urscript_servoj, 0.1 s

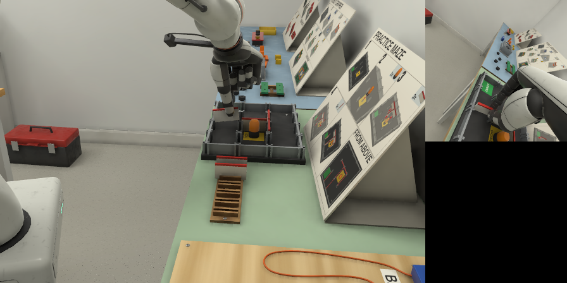R joints -16 12 110 40 41 -96, 592 276 74, 11 5 -99, 45 89 9, 0, tips 21 55 176, 24 76 178, 9 64 89, -15 61 79, -31 59 73. Torso joints 377. Camera 297 -704 442, 23 88 -41, 97 -24 1
servoj([-0.2828, 0.2100, 1.9119, 0.7047, 0.7207, -1.6711])
rq_move(255)
set_thumb([0.021, 0.055, 0.176])
set_index([0.024, 0.076, 0.178])
set_middle([0.009, 0.064, 0.089])
set_ring([-0.015, 0.061, 0.079])
set_little([-0.031, 0.059, 0.073])
set_torso([0.377])

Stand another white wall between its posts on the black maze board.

servoj([-0.2688, 0.2348, 1.8866, 0.6918, 0.7689, -1.6668])
set_thumb([0.024, 0.071, 0.171])
set_index([0.026, 0.061, 0.172])
set_little([-0.030, 0.059, 0.073])
